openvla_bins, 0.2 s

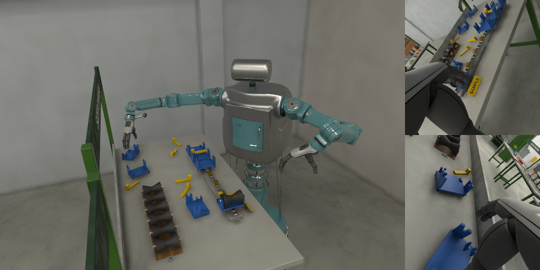R -439 49 1755, 5 91 42, -18 42 -89, 96, tips 15 -21 118, 21 115 118, 4 116 120. L 407 151 1203, 5 91 42, 96 7 -27, 96, tips 15 22 118, 21 -115 119, 5 -115 120. Base. Camera 849, -5 -91 -42

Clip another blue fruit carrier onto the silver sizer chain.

128 133 131 128 128 128 255 128 128 128 128 128 128 128 128 128 128 128 128 128 128 128 255 128 128 128 128 128 128 128 128 128 128 128 128
